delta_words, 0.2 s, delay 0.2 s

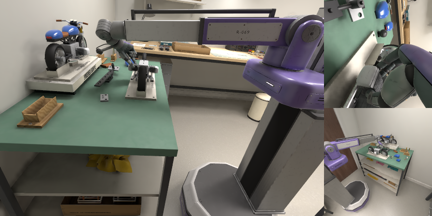R -129 248 905, 63 78 1, -5 3 100, 34, tips 14 21 122, 23 68 123, 6 71 124, -7 28 65, -17 31 56. Base. Camera 1201, 5 48 88, 99 -11 0

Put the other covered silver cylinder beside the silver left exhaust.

R right 2 down 2 tipaway 0 open 14t501498500i501519500m501505499r499502509l500501512 B500500500
